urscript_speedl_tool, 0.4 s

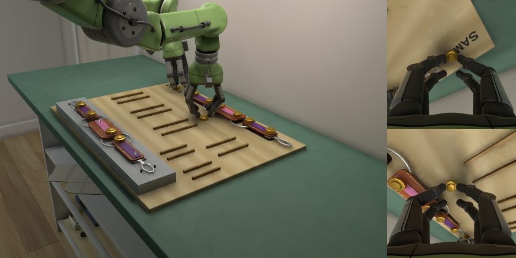R 36 407 978, -2 99 12, -99 0 -11, 19, tips 19 -17 146, 18 17 146, -18 18 147, -18 -18 147. L -36 404 1210, 20 98 -3, 15 0 99, 19, tips 18 18 147, 18 -17 147, -18 -17 147, -18 17 147. Base. Camera 442, 1 43 90, 100 -2 0

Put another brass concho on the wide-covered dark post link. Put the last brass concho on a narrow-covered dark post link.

speedl(in_tool([0.000, 0.000, 0.000, 0.00, 0.00, 0.00]), a=5) # right
rq_move(243) # right
set_thumb([-0.001, 0.019, -0.001]) # right
set_index([0.000, -0.018, 0.000]) # right
set_middle([0.000, -0.018, 0.000]) # right
set_ring([0.000, 0.017, 0.000]) # right
speedl(in_tool([0.001, -0.001, 0.001, 0.00, 0.00, 0.00]), a=5) # left
rq_move(247) # left
set_thumb([0.000, -0.023, 0.000]) # left
set_index([0.000, 0.018, 0.000]) # left
set_middle([0.000, 0.018, 0.000]) # left
set_ring([0.000, -0.022, 0.000]) # left
set_base([0.000, 0.000, 0.000])
